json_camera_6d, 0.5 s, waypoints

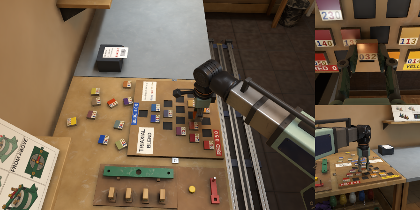R 160 35 955, -1 60 80, 2 -80 60, 35. Base. Camera 842, 0 -60 -80
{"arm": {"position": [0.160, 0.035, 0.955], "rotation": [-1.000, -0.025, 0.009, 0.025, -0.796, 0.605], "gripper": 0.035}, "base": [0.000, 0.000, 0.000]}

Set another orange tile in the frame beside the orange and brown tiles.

{"arm": {"position": [0.198, 0.042, 0.956], "rotation": [-0.999, -0.029, 0.020, 0.035, -0.796, 0.605], "gripper": 0.026}, "base": [0.000, 0.000, 0.000]}
